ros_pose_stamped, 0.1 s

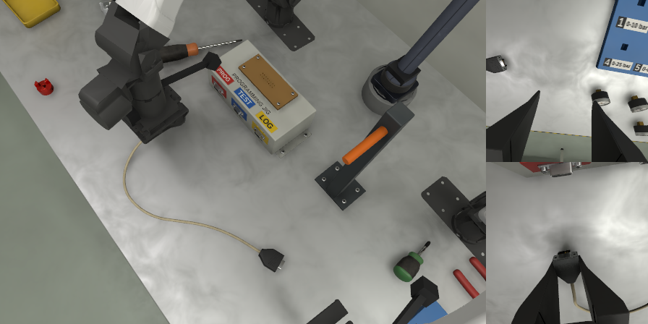R 398 -198 826, 3 1 -100, -14 99 0, 32. L 397 293 914, 0 -1 -100, 0 100 -1, 75. Camera 506 161 1487, -23 -28 -93, -82 57 3
right_pose: {position: {x: 0.3976, y: -0.1980, z: 0.8260}, orientation: {x: -0.071, y: 0.997, z: 0.004, w: 0.017}}
right_gripper: {position: 0.0320}
left_pose: {position: {x: 0.3968, y: 0.2933, z: 0.9139}, orientation: {x: 0.002, y: 1.000, z: -0.003, w: 0.000}}
left_gripper: {position: 0.0750}

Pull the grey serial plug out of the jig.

right_pose: {position: {x: 0.3906, y: -0.2009, z: 0.8178}, orientation: {x: -0.077, y: 0.997, z: 0.000, w: -0.010}}
right_gripper: {position: 0.0220}
